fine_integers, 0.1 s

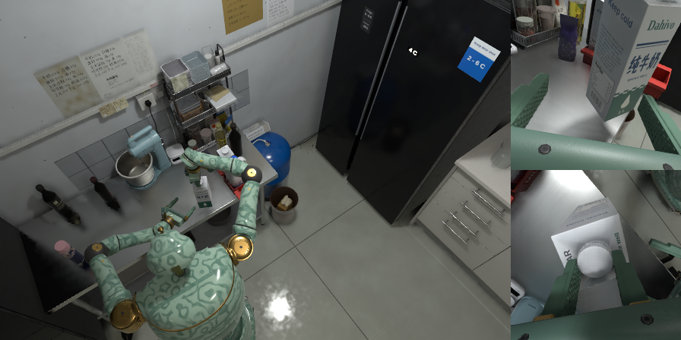R 517 -263 294, 1 -1 -100, -88 48 -2, 35. L 501 -156 187, 48 -84 -26, -87 -49 -4, 96. Base. Camera -427 -60 1771, 48 -27 -84, -54 -84 -3
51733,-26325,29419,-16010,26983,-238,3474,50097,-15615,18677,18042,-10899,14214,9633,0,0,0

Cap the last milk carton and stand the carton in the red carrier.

51638,-26344,29757,-16010,26982,-255,0,50011,-15633,18730,18038,-10906,14223,9633,-235,-745,-237
